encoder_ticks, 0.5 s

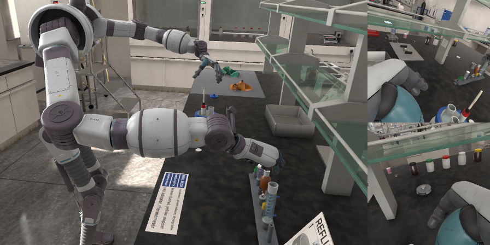R joints 29 63 -10 78 75 -41 40, 747 -651 1004, 39 52 -76, 80 -60 0, 32, tips 21 22 153, 22 94 154, 9 55 93. L joints 91 58 -92 86 144 -49 -16, 700 209 1085, -40 -65 -65, -85 53 -1, 119, tips 21 14 152, 30 -130 154, 6 -130 154. Torso joints 547. Base. Camera 364 -1474 1512, 11 92 -39, 99 -11 3
2378,2762,1929,2937,2903,1582,2498,32,21,22,153,22,94,154,9,55,93,3085,2708,997,3024,3686,1494,1870,119,21,14,152,30,-130,154,6,-130,154,547,0,0,2048

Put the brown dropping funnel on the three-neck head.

2414,2714,1882,2912,2858,1606,2507,22,22,30,153,22,87,154,9,55,93,3087,2709,997,3025,3686,1495,1871,119,21,14,152,30,-130,154,6,-130,154,547,0,0,2048
